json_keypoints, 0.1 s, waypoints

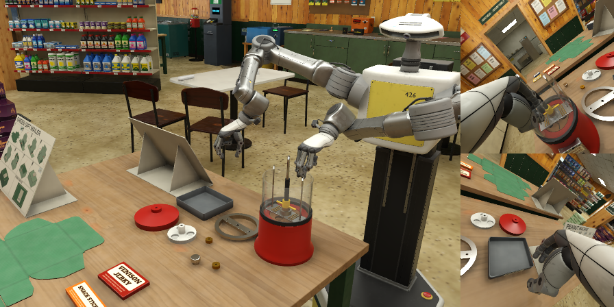R 441 -527 204, 0 0 -100, 64 -77 0, 43, tips 14 21 134, 25 81 135, 6 80 135, -11 44 71. L 510 -156 251, 28 -3 -96, -95 13 -28, 0, tips 18 -44 133, 25 -57 135, 7 -57 135, -11 -44 66. Base. Camera 1569 411 794, -72 -59 -37, -64 77 0
{"right": {"points": [441.8, -526.5, 323.6, 420.9, -502.5, 203.6, 461.6, -550.9, 203.5], "thumb": [13.8, 21.2, 133.7], "index": [25.1, 81.0, 135.4], "middle": [6.5, 80.2, 135.1], "ring": [-10.7, 43.7, 71.2]}, "left": {"points": [476.3, -151.6, 366.3, 500.6, -154.2, 248.4, 519.6, -156.8, 254.1], "thumb": [17.6, -43.9, 132.9], "index": [25.4, -57.5, 135.0], "middle": [7.0, -57.4, 135.0], "ring": [-10.8, -43.5, 65.5]}, "base": [0.0, 0.0, 0.000]}

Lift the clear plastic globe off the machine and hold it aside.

{"right": {"points": [441.7, -526.3, 323.6, 420.6, -501.9, 203.6, 461.8, -551.0, 203.5], "thumb": [13.7, 20.7, 133.7], "ring": [-10.7, 43.7, 70.5]}, "left": {"points": [466.9, -149.9, 403.0, 500.9, -154.3, 287.6, 519.4, -156.7, 294.9], "thumb": [23.0, -83.9, 108.5], "index": [20.1, -35.4, 123.9], "middle": [4.8, -35.9, 121.4], "ring": [-10.9, -46.1, 60.7]}, "base": [0.2, -0.6, 0.000]}
